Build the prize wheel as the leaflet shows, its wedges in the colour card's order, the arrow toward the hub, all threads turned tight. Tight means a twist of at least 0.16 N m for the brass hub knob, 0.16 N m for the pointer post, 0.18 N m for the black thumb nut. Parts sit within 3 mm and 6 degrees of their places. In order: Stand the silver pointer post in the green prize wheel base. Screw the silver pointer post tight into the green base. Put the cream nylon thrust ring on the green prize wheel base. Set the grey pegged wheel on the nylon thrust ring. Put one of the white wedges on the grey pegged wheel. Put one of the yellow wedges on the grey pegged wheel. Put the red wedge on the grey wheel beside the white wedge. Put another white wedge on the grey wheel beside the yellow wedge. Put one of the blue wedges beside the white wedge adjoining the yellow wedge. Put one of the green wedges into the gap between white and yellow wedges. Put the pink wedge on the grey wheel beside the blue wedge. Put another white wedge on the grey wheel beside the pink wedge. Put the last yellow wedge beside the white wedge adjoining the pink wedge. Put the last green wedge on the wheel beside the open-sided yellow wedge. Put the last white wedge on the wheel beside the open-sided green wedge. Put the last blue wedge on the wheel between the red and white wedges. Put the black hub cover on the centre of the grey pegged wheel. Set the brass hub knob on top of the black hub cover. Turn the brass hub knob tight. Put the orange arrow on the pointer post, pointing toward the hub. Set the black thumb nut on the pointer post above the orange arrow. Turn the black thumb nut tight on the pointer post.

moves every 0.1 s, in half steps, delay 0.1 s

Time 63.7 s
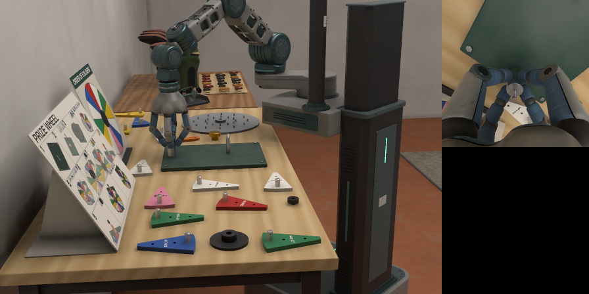C517 R457621657500600500483500401020t500480658i519500657m500519657r480500657e503521701

R500498503499616499500
R501498504499616499500
R503498503500616500500
R503498503500618500500
R503498503500616500500
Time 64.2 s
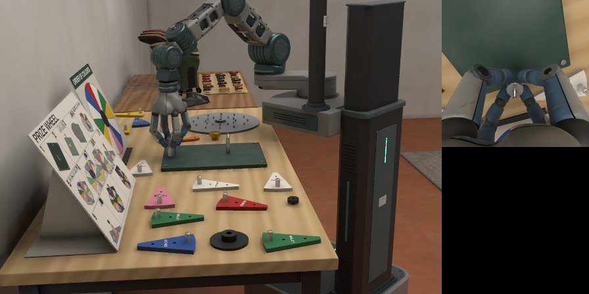C517 R457621657500600500406500467020t500480657i519500657m500519657r480500657e503519700

R503498503500616500500
R503498503500616500500
R503498503500616500500
R503498503500616500500
R503498503500616500500
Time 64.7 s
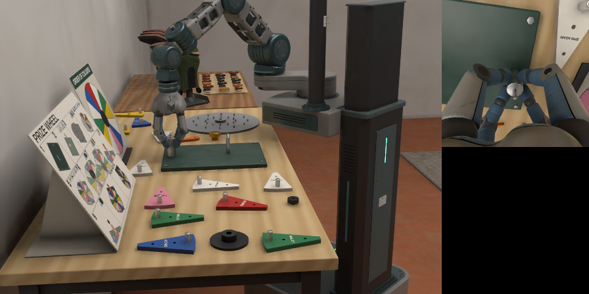C517 R457622657500600500426500567020t500480658i519500657m500519657r480500657e503518698

R503498503500616500500e500500500
R504498502500616500500t500515492m499478488
R504498502500614500500
R503498500500602500500m499479488
R503498500500584500500m499479488
